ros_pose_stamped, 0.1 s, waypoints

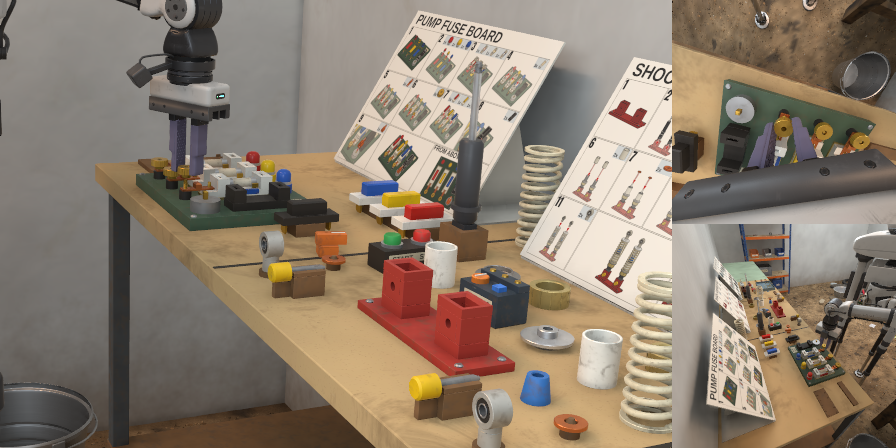R 531 -145 838, -1 1 -100, 8 100 1, 24. Base. Camera -728 -1085 1208, 84 46 -28, 50 -87 6
pose: {position: {x: 0.5307, y: -0.1445, z: 0.8381}, orientation: {x: -0.041, y: -0.999, z: -0.003, w: 0.003}}
gripper: {position: 0.0235}
base: {forward: 0.0000, left: 0.0000, turn_left: 0.000}

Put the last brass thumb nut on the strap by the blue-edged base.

pose: {position: {x: 0.5304, y: -0.1444, z: 0.8275}, orientation: {x: -0.043, y: -0.999, z: -0.003, w: 0.001}}
gripper: {position: 0.0000}
base: {forward: 0.0001, left: -0.0003, turn_left: -0.001}
